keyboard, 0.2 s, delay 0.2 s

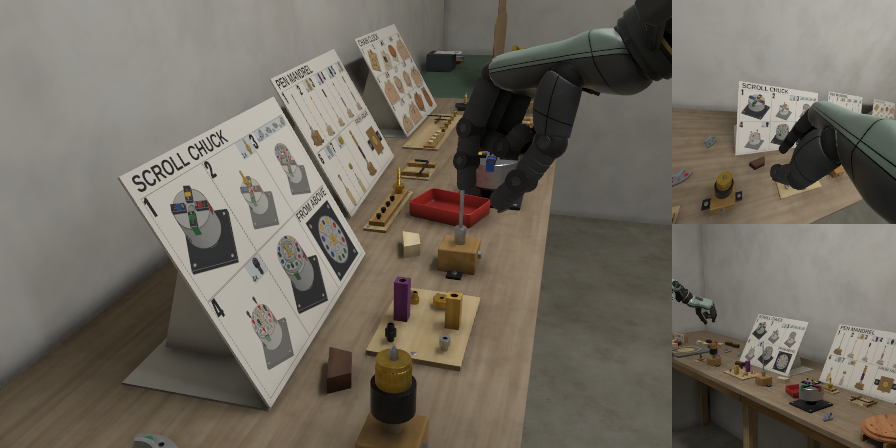R 135 195 570, -39 92 -6, -58 -19 79, 11, tips 20 34 149, 21 75 150, 8 52 89, -14 48 80. Base. Camera 468, -1 38 92, 100 2 0

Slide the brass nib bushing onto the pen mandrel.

> d6 f21 w33 k2 e7 j3 x11 thumb 1 10 -3 index 1 -13 -3 middle 1 0 -4 ring 0 1 -4
